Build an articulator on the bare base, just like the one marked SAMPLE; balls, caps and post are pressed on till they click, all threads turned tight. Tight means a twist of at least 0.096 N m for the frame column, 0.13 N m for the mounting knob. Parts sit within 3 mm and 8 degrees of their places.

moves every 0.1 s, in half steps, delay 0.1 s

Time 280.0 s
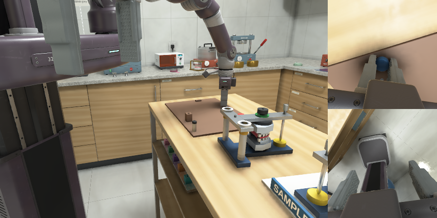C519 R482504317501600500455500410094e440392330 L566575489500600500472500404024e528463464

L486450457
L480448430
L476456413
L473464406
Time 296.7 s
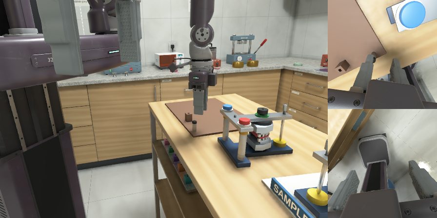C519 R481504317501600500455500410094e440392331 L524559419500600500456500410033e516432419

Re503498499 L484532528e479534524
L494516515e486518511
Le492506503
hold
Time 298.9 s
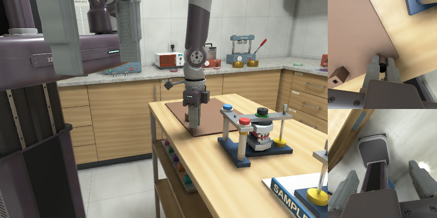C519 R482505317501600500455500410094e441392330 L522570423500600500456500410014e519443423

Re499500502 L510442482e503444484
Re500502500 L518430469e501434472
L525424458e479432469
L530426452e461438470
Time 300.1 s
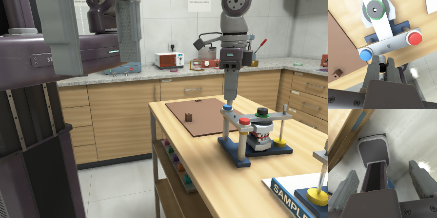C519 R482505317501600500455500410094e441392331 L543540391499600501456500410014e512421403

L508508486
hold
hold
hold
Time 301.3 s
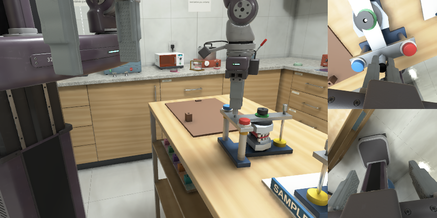C519 R482504317501600500455500410094e440392331 L545545389500600500456500410014e515425401

L497510501
L497510501
hold
L497498501
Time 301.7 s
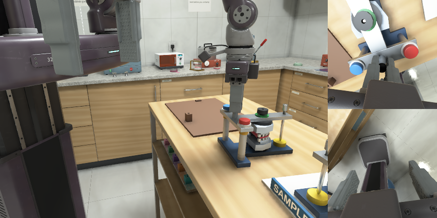C519 R481504317501600500455500410094e441392331 L545546389500600500456500410014e515427401

hold
hold
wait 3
L498502499
L498506499
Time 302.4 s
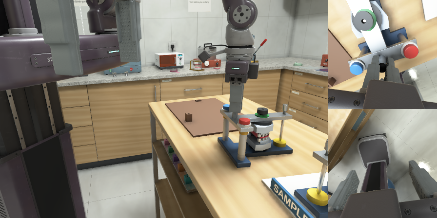C519 R482504317501600500455500410094e440392331 L544546389500600500456500410014e515427401

L497510501
L497512501
L497516501
L497518501
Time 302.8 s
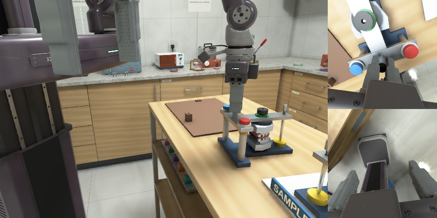C519 R481504317501600500455500410094e441392330 L545547389500600500456500410014e516427401

L497518501
hold
L497512501
L497506501
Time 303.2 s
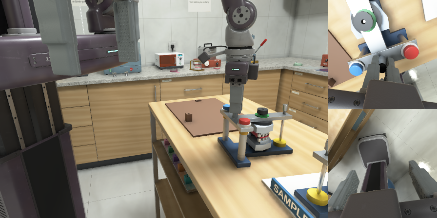C519 R481505317501600500455500410094e441392330 L545547389501600500456500410014e516427401

L497500501
L497494501
hold
hold
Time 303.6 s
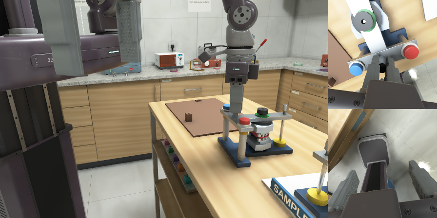C519 R482505317501600500455500410094e441392331 L545547389500600500456500410014e515427401

hold
hold
hold
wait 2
L497500501500500500511
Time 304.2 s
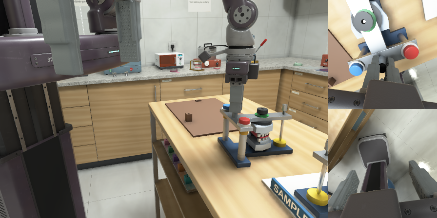C519 R482504317501600500455500410094e440392331 L545546389500600500456500410014e515427401

hold
hold
hold
L498496499
L498478499
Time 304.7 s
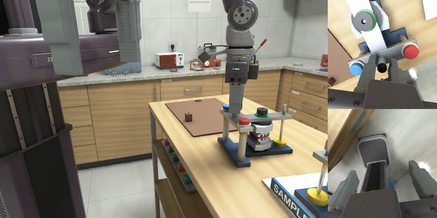C519 R482504317501600500455500410094e440392331 L544546389499600500456500410025e515427401

L497458501501500498507
L489438506
L474428510500500500534
L447440521
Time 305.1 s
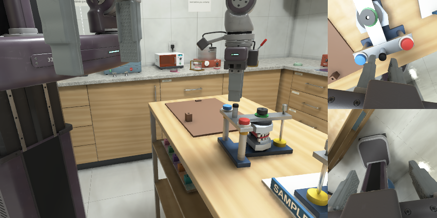C519 R482505317501600500455500410094e440392331 L542535390501600500456500410025e508417403

L422458529499500502540
L414472532501500503540
L418478532501500503540
L437484525501500503528
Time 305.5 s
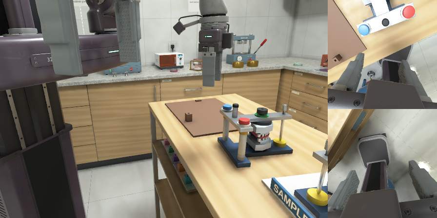C519 R481504317501600500455500410094e441392330 L525527397500600500456500410077e496408409

L457490518
L476496509
L492498503500500500500
hold
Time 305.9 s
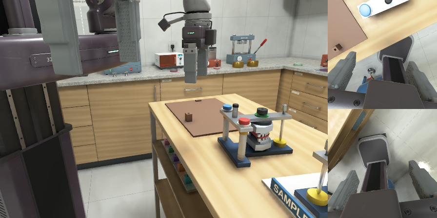C519 R482504317501600500455500410094e441392330 L520526399500600500456500410093e492406410

hold
hold
hold
hold
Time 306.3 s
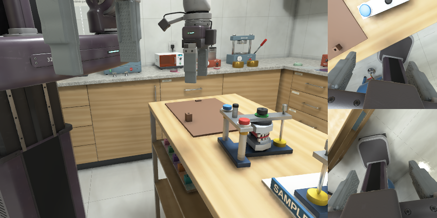C519 R482504317501600500455500410094e441392330 L520526399500600500456500410093e492406410

hold
hold
hold
hold
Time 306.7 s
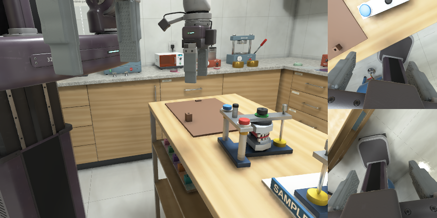C519 R482504317501600500455500410094e441392330 L520526399500600500456500410093e492406410

done
